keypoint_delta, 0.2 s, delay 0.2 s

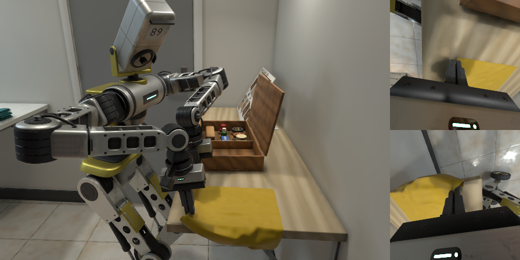R -19 451 619, 17 99 -1, -98 17 9, 3. L 10 452 794, 16 99 -1, 98 -17 -8, 2. Base. Camera 1311, 0 34 94, 100 1 0

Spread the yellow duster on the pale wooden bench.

R485516501501502500466502503 L484514502499500500490500501 B500500500
